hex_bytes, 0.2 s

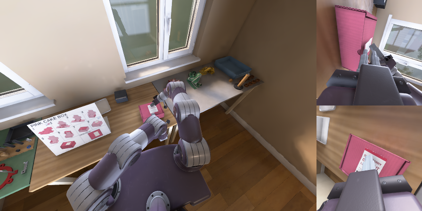R -61 800 588, -61 79 4, 51 35 78, 0. L -44 787 467, -32 28 90, -9 -96 27, 12. Base. Camera 1678, 0 81 59, 100 0 0

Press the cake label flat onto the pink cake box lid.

80D7F87ED800800800FEC9928277F68077F4803C62800800800
